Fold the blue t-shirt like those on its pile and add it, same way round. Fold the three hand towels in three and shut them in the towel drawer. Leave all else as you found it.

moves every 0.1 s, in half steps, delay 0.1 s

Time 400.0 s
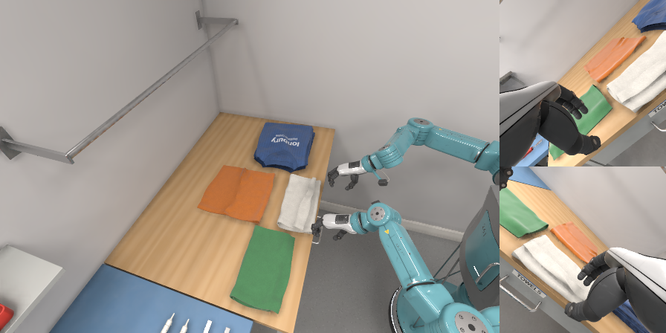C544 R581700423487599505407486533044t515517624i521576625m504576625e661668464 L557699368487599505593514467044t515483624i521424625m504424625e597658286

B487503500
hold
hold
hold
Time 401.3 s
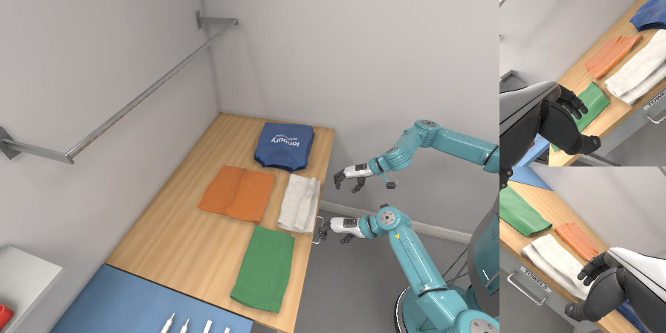C544 R585700420487599505407486533044t515517624i521576625m504576625e667668461 L561700366487599505593514467044t515483624i521424625m504424625e603658282

hold
hold
hold
hold
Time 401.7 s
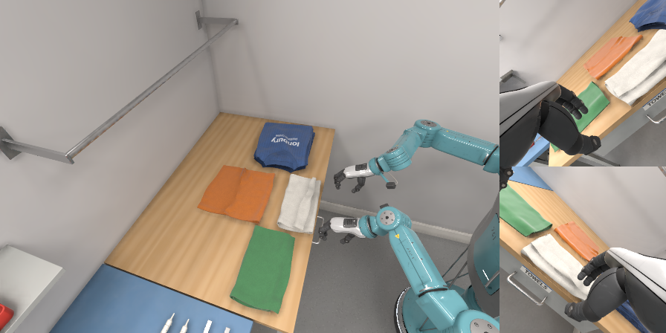C544 R585700420487599505407486533044t515517624i521576625m504576625e667668461 L561700366487599505593514467044t515483624i521424625m504424625e603658282

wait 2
R503508497502500504500t500502500i500499500m500498500
R506518493503500507500t500503500m500499500
R507524490503500512500t501514498i499492499m500496499
R506524489504500514500t500503500i500496500m500498500
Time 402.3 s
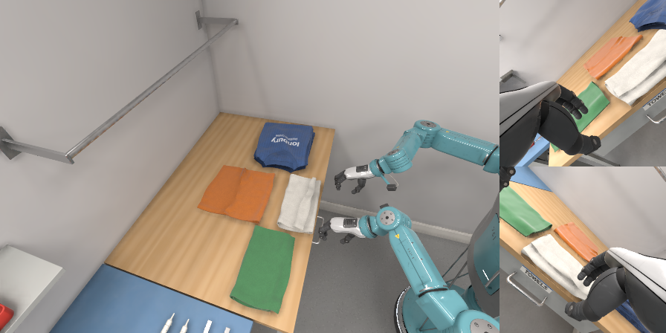C544 R586702420484598506407482533041t515519624i521575625m504575625e668670461 L561700366487599505593514467044t515483624i521424625m504424625e603658282

R506526489504500514500t500509499i500495500m500496500
R506530489504498514500t499496501i500501501m500500501
R506534489505498515500
R503536488506500517500m500501500
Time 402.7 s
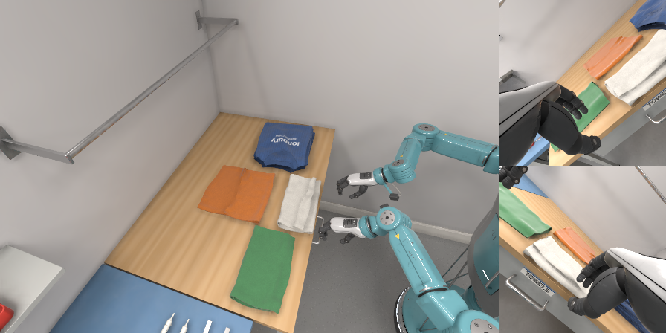C544 R587708417473596509409472531031t515525624i521571625m504572625e669676462 L561700366487599505593514467044t515483624i521424625m504424625e603658282

R502538486506500517500
R504538485506500517500e502528495
R504542485507500519500e503530492
R500544485507500521500e502536490
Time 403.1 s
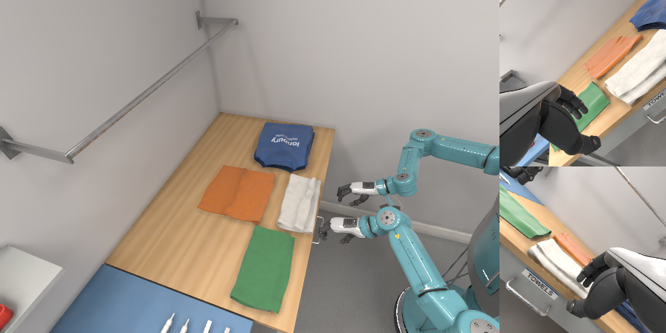C544 R587716414461591514414459530035t515522625i521572625m504572625e670682461 L561700366487599505593514467044t515483624i521424625m504424625e603658282

R499546483507500519500
R499548483507500519500
R495550485507500519500
R492554484506498517500
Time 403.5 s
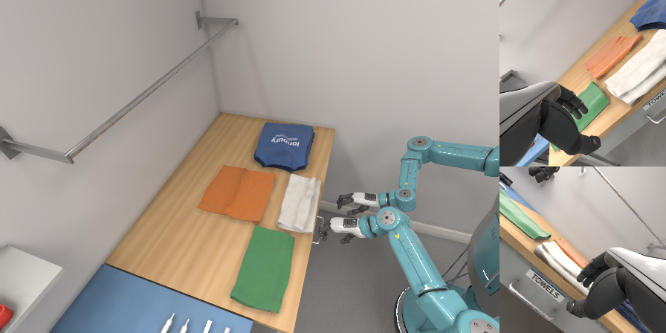C544 R586726411448583518421445528035t515522625i521572625m504572625e670692457 L561700366487599505593514467044t515483624i521424625m504424625e603658282

R489558481506498517500e496538471
R487558482506500517500
R484556483506500517500
R483556486506500517500
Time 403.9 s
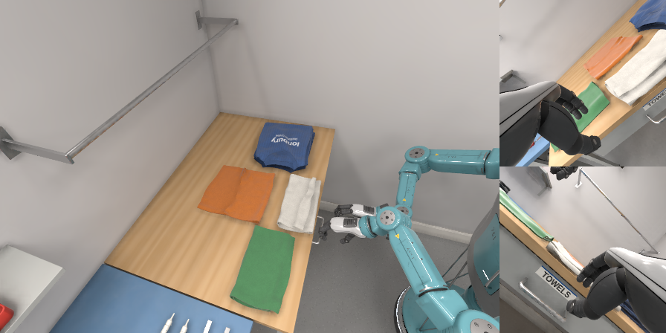C544 R583738408438575522429434525035t515522625i521572625m504572625e669700450 L561700366487599505593514467044t515483624i521424625m504424625e603658282

R482552489506500517500
R481546493505500515500e493526466
R482540499503500512500
R479534503502500508500
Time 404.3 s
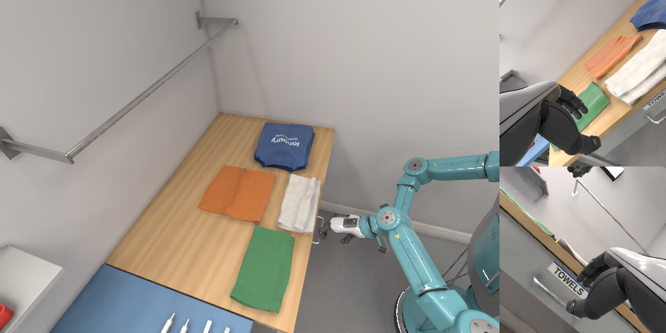C544 R578748406429566525437425522035t515522625i521572625m504572625e668707442 L561700366487599505593514467044t515483624i521424625m504424625e603658282

R477528506
R474524510
R474522510
R476520509
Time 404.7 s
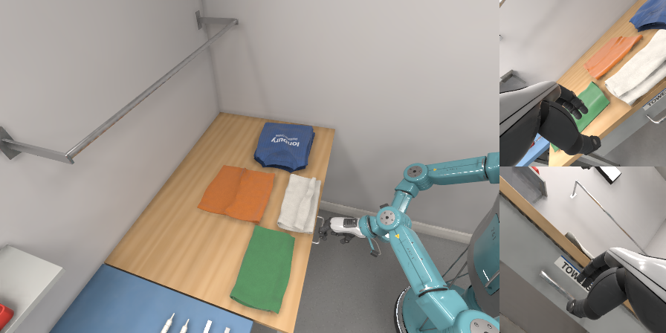C544 R573754407428564525439424521035t515522625i521572625m504572625e667709438 L561700366487599505593514467044t515483624i521424625m504424625e603658282

R477516508
R481514507
R485512505
R486512504
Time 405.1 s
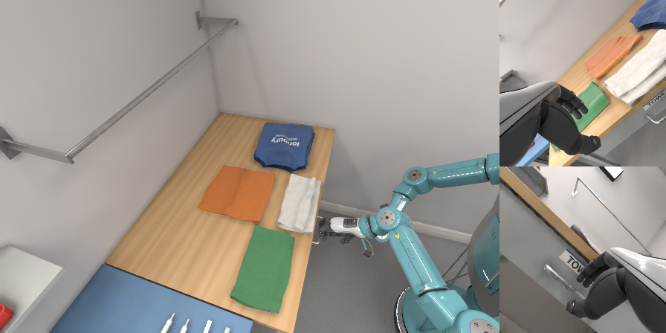C544 R569758409428565525439424521035t515522625i521572625m504572625e666710435 L561700366487599505593514467044t515483624i521424625m504424625e603658282

R489510505
R490510502
R490508502
R493506503
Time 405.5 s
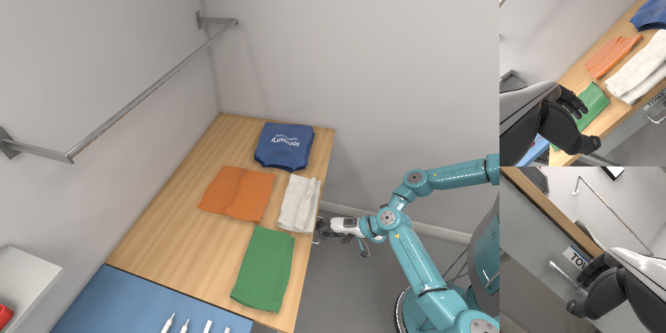C544 R566760410428565525439424521035t515522625i521572625m504572625e664711431 L561700366487599505593514467044t515483624i521424625m504424625e603658282

hold
hold
hold
Rt501506500i500495500m500495500
hold
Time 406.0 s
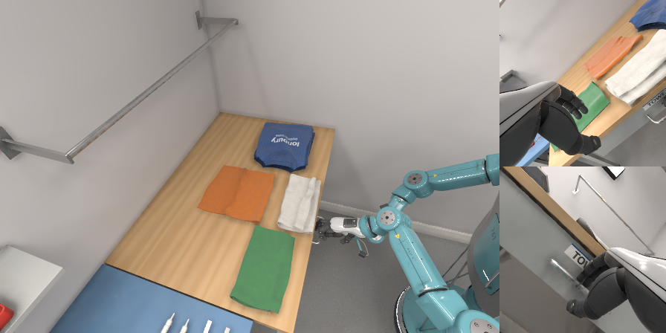C544 R565761410428565525439424522033t515523625i521571626m504572625e664711431 L561700366487599505593514467044t515483624i521424625m504424625e603658282

Rt500506500i500495500m500495500
Rt500505500i500494500m500495500
Rt500504500i500495500m500495500
Rt500504500i500494500m500495500
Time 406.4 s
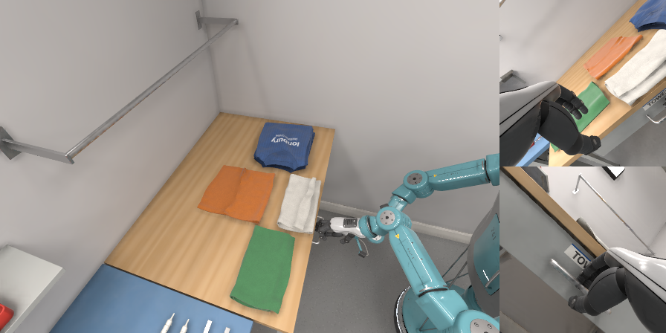C544 R565761410428565525439424521019t515530625i521564626m504565625e664711431 L561700366487599505593514467044t515483624i521424625m504424625e603658282

Rt500505500i500494500m500495500
Rt500505500i500494500m500495500
Rt500505500i500494500m500495500
Rt500505500i500494500m500495500
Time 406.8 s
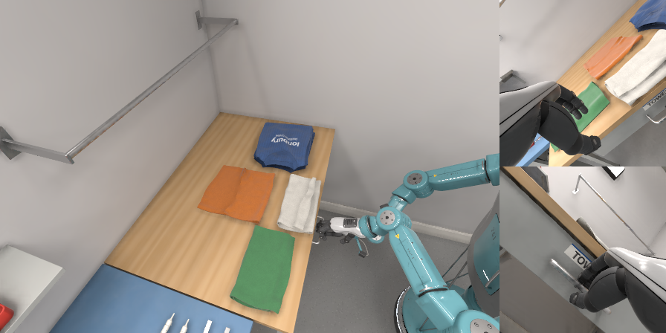C544 R565761410428565525439424521007t515535625i521557626m504559625e664711431 L561700366487599505593514467044t515483624i521424625m504424625e603658282

Rt500505500i500498500m500495500
Rt500505500i500499499m500495500
Rt500505500m500495500
Rt500508497i499490497m500498498
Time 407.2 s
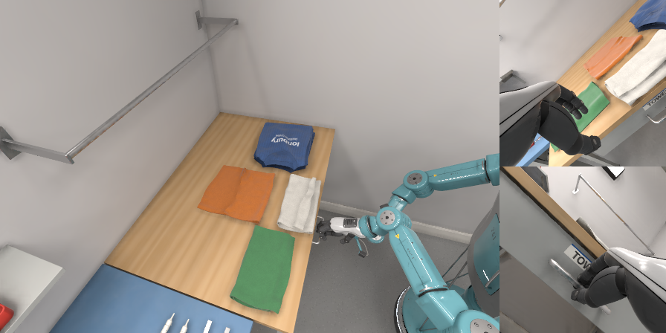C544 R565761410428565525439424522000t516541625i521556626m504554626e664711431 L561700366487599505593514467044t515483624i521424625m504424625e603658282

Rt502521490i499481493m500494496
Rt504532481i498474487m501490493
Rt504532481i497474486m501490494
Ri494474486
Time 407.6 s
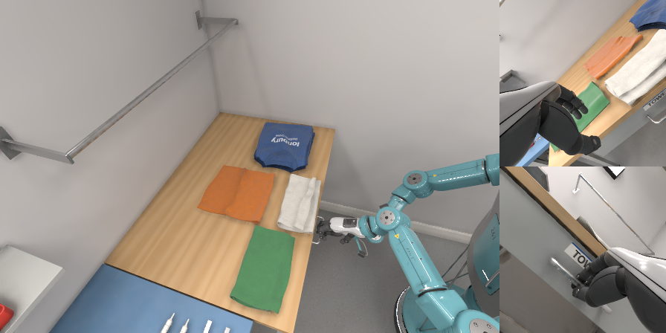C544 R565761410428565525439424522000t516545623i522553625m505550623e664711431 L560700366487599505593514467044t515483624i521424625m504424625e603658282

hold
Rt505530483m499492496
hold
hold
hold
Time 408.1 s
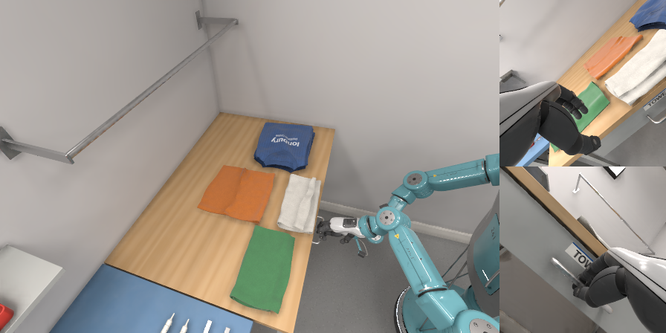C544 R565761410428565525439424522000t515545622i522553625m503550623e664711431 L560700366487599505593514467044t515483624i521424625m504424625e603658282

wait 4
Ri497473486m502494497
hold
hold
R509496496
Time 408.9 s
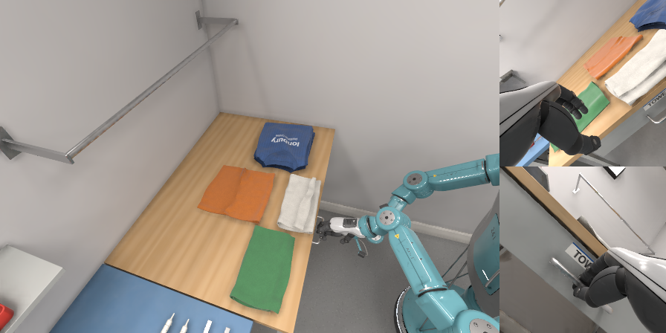C544 R565761410428565525439424522000t515545622i521553626m505550624e664711431 L560700366487599505593514467044t515483624i521424625m504424625e603658282

R519496493e502496510
R526496490
R530496488i497472484
R531496490m500492495
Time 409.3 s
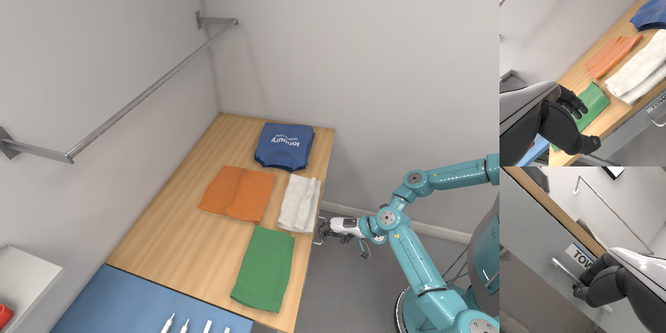C544 R568761409428565525439424522000t515545623i521553626m505550624e665710432 L560700366487599505593514467044t515483624i521424625m504424625e603658282

R531496490
R533496489
R534496489
R534496489
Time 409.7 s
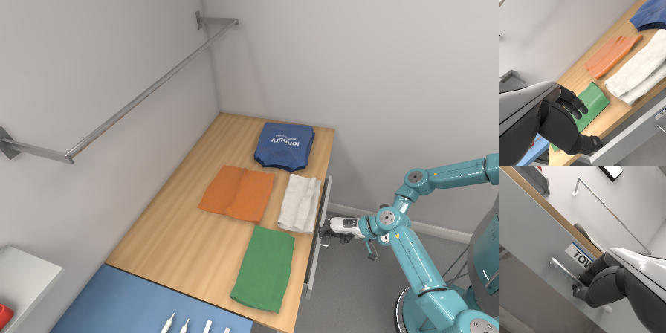C544 R576761406428565525439424522000t516545623i522552625m505549623e669712436 L560700366487599505593514467044t515483624i521424625m504424625e603658282

R536496488e509502514
R538496487
R538496487
R536496488
